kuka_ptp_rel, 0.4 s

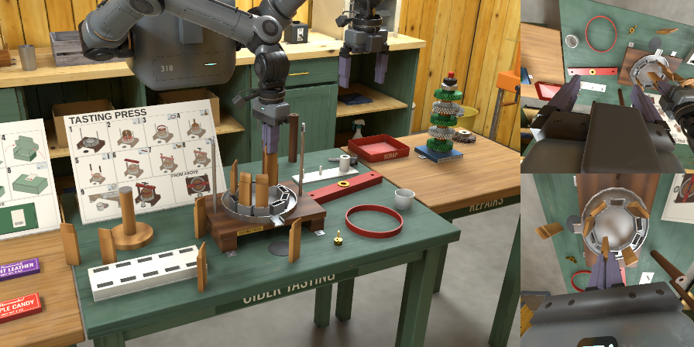R joints 121 -10 -120 83 -58 34 83, 464 92 1009, 0 0 -100, -98 -21 0, 6. L joints 145 32 -140 89 -78 44 131, 518 315 1175, 0 0 -100, 0 -100 0, 94. Torso joints 549. Base. Camera 1594 -433 1518, -83 36 -42, 40 92 1

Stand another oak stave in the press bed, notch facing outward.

R: PTP_REL {A1 -2.94, A2 -3.51, A3 -5.28, A4 -8.91, A5 2.40, A6 3.11, A7 -8.91}
R: GRIP(0.0)
